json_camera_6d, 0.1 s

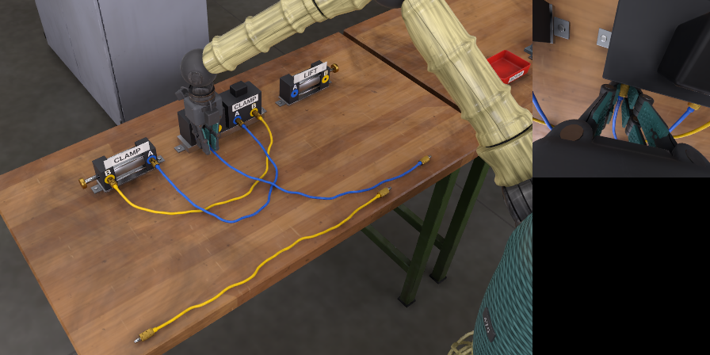R -152 -91 1502, 1 70 71, 81 -42 41, 14. Camera 1069, 1 -69 -72
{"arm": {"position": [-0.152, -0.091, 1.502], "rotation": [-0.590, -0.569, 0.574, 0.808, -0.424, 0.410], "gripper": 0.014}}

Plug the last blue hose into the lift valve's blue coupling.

{"arm": {"position": [-0.155, -0.092, 1.503], "rotation": [-0.591, -0.573, 0.567, 0.806, -0.424, 0.413], "gripper": 0.000}}
